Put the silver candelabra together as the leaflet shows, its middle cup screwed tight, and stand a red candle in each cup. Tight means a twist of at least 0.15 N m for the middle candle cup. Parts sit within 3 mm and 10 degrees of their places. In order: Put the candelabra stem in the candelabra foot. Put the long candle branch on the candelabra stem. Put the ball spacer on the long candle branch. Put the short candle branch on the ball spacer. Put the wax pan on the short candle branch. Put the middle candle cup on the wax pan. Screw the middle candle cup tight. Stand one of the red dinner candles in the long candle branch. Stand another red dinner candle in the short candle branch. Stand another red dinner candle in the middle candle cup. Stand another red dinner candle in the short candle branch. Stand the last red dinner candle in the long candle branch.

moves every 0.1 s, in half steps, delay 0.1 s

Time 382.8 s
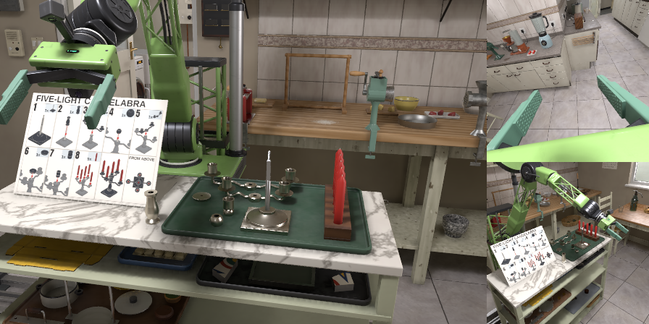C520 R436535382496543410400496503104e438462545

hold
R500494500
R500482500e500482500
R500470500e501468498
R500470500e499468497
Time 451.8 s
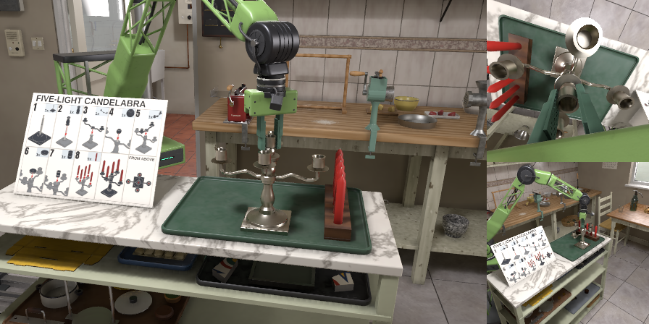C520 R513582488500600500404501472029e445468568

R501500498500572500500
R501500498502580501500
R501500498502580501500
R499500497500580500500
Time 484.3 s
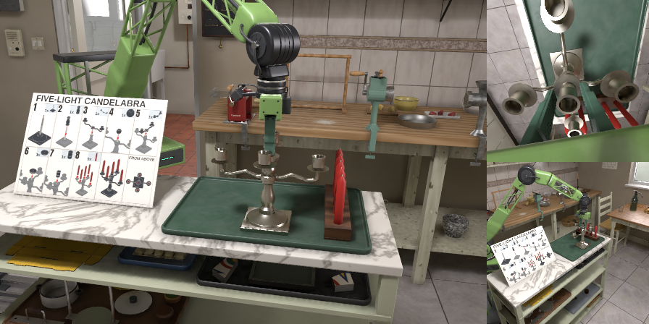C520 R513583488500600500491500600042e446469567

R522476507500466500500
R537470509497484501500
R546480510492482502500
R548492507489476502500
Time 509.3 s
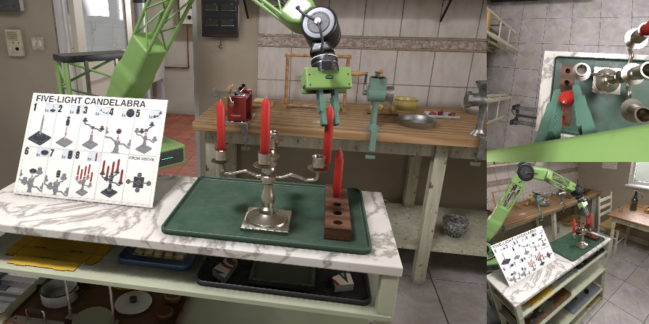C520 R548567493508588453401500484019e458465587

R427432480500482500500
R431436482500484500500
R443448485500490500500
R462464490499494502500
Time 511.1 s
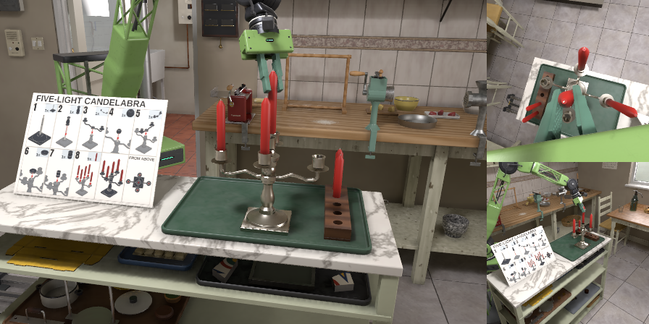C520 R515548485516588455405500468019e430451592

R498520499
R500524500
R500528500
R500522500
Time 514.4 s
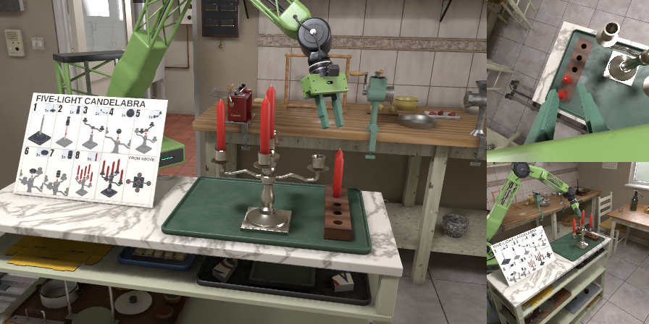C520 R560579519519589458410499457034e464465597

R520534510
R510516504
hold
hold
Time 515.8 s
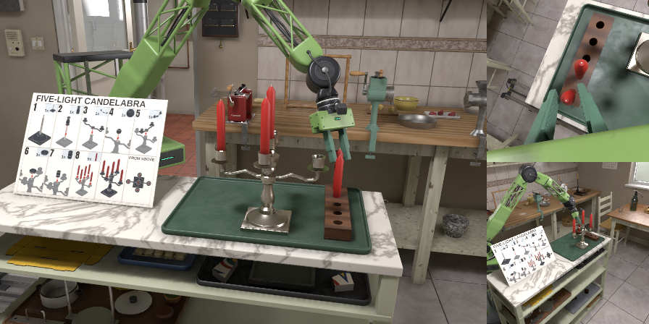C520 R564603521520588458410500456034e474474592

R498504499500500500500
R500500500
hold
R500500500500500500480
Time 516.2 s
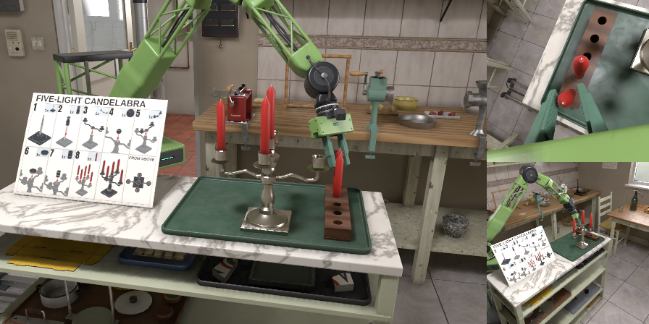C520 R564604521521588458410500456034e474474592

hold
hold
hold
hold
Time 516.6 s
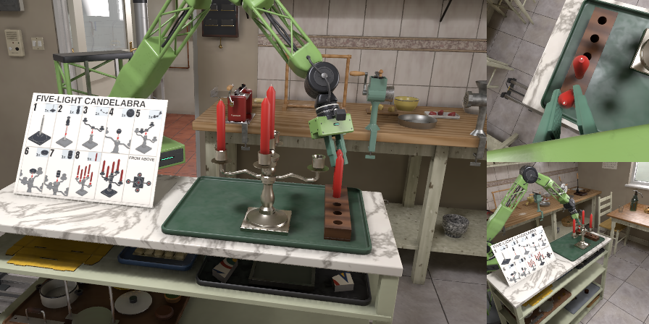C520 R564604521521589458410500456019e474474592

hold
R500494500
R500466500
R500432500
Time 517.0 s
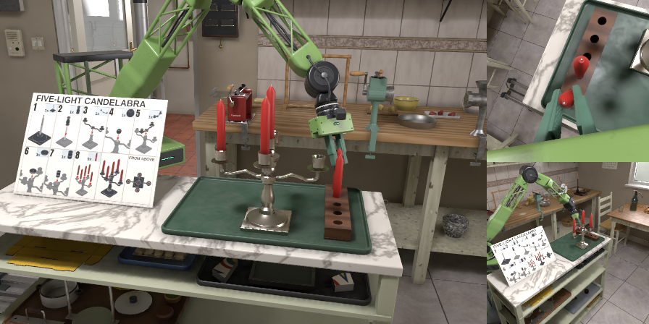C520 R564603521520589458410500456019e474474592

R494412501
R488408497
R474406493500502500500
R460408489
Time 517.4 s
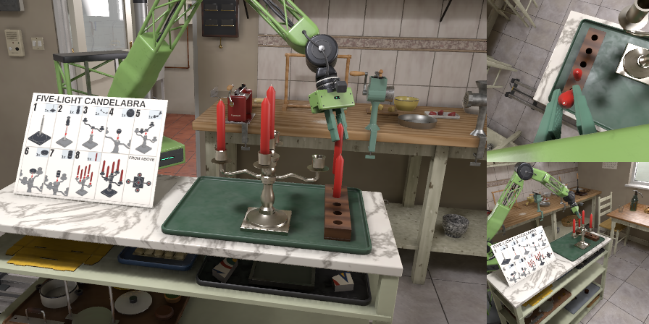C520 R562584520521588458410500456019e466467596

R446416484500502500500
R434426481500502500500
R425432480500504500500
R420438480
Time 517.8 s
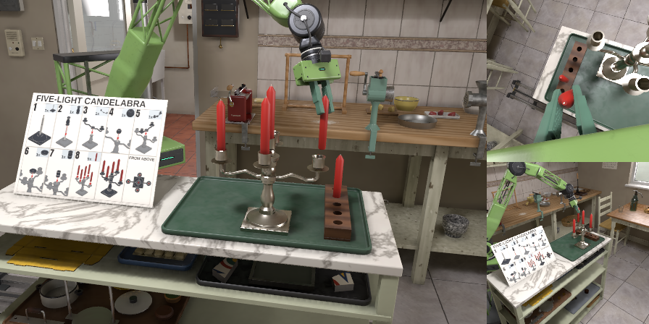C520 R549565517520588458409501458019e452458599

R419442479499502502500
R421442478
R437452483500502500500
R455468488
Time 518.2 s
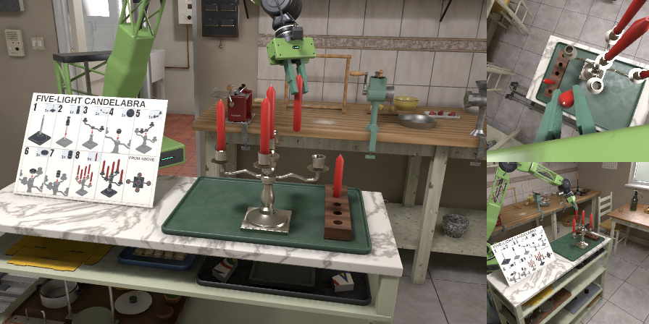C520 R532552512519588457409500459019e437450603

R478484493
R492494497
hold
hold
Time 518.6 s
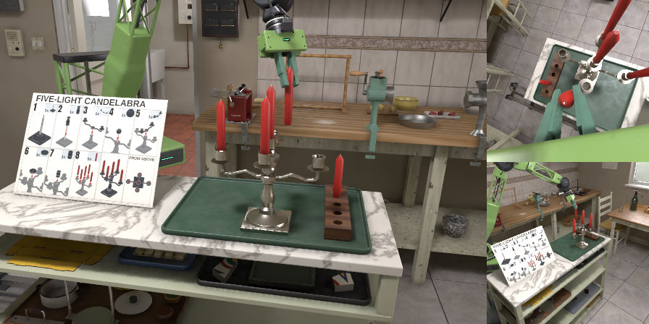C520 R527549511519588457408500460019e432447604

hold
R500500500
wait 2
R481502485
R462504474502500501500
R461504472
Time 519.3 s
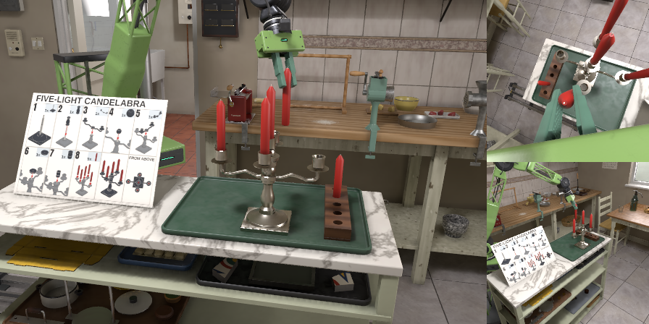C520 R523550508519589457409500460019e430447603

R469506478
R480508487
R488512492
R497516498
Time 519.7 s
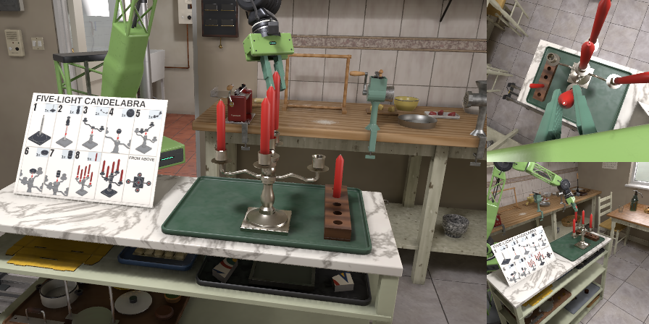C520 R518551505519589458409500460019e428447602

R498518499
R500516500
R500516500
R500518500
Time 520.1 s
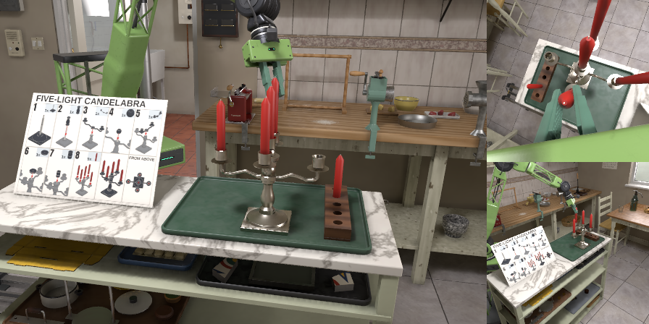C520 R518555505519589458409500460019e429447601

R500518500
R500514500
R500512500
hold
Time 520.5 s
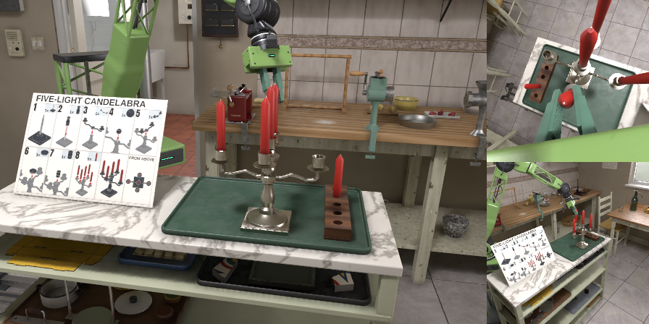C520 R518559504519589458408500460019e430448600

hold
R500502500500500500515
hold
hold
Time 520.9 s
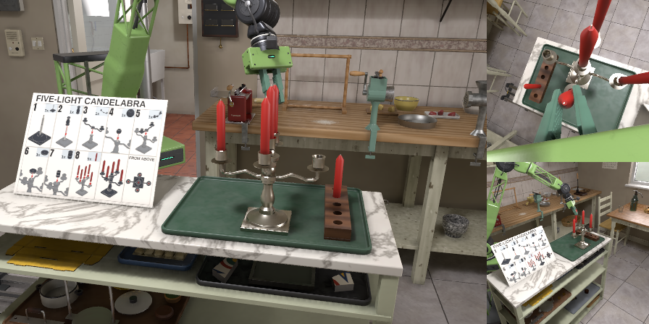C520 R518559505519589458408500460027e430448600

hold
R500496500
R500476500
R500450500
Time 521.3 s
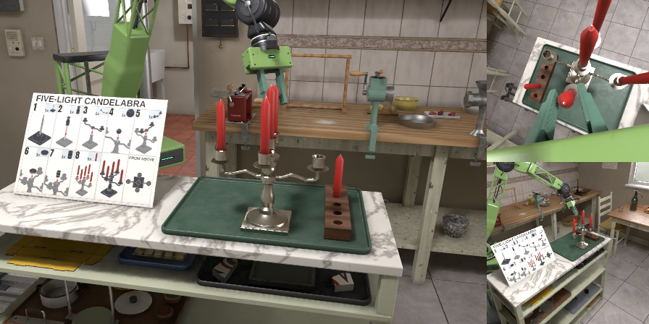C520 R518558504519589458408500460034e430448600

R502426501
R506418502500498500500
R529440502500496500500
R554480504500496500500
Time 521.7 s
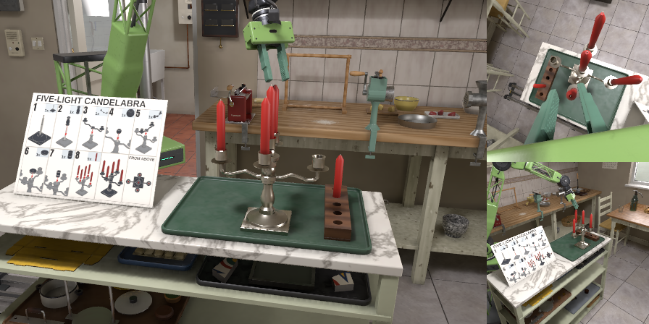C520 R519542505520588458409500459034e426446603

R569528504500494500500
R569552506498494499500
R572562506498494499500
R572566506498494499500
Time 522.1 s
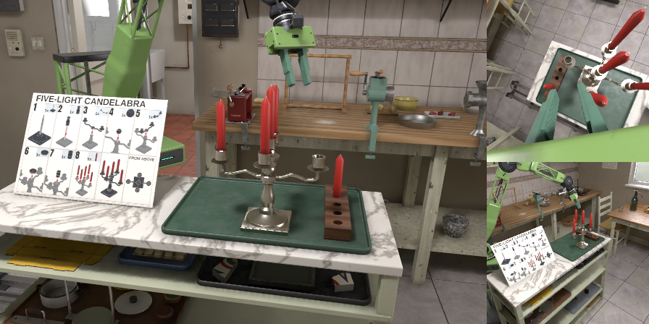C520 R536551506521588458411500454034e439451599

R571566508498492499500
R571566508498492499500
R569566506498494499500
R568566505498494499500
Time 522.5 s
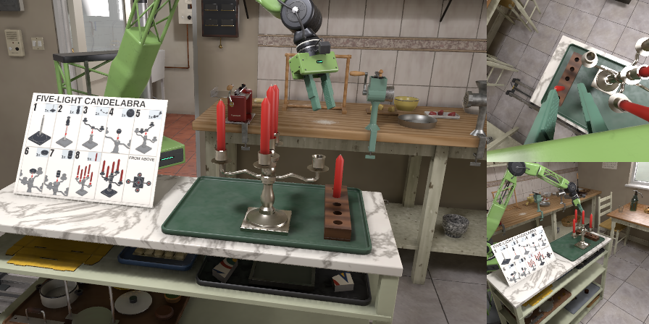C520 R552565508524588458413500450034e452459594

R558572506
R546578506501496498500
R525566502
R509548501
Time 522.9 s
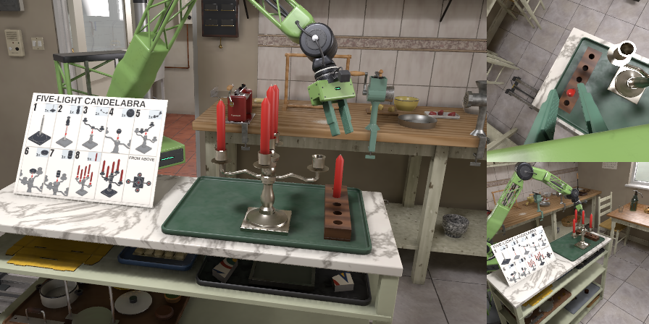C520 R562581508525588459415500447034e463467590

R502528501
R503514499
hold
hold
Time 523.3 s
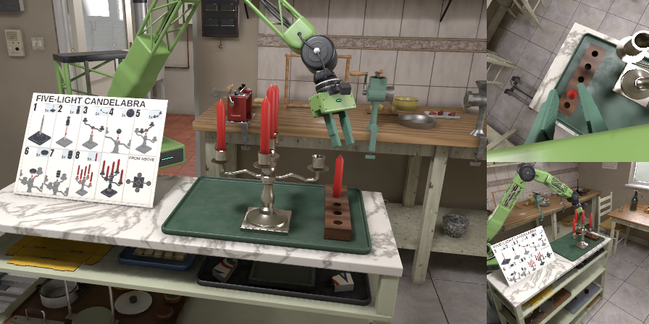C520 R563585509526588459415500447034e465469589

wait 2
R498524499
R497550501
R500568500
R499570502
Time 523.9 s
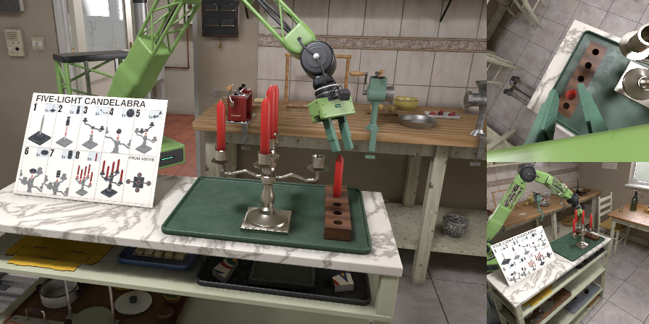C520 R562591509526588459415500447034e467471588

R498560499
R498540499
R500518500498500499500
R500506500
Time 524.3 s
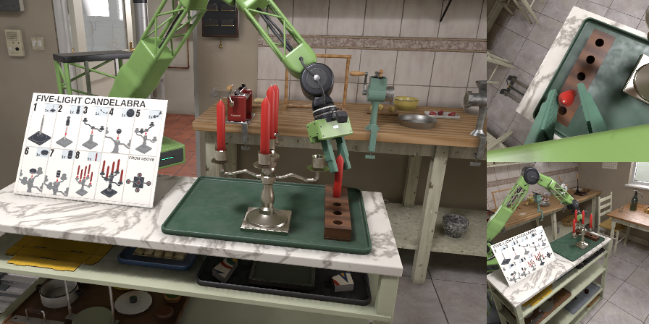C520 R562603509526588459415500447034e471475585

hold
hold
R500500500500500500480
hold
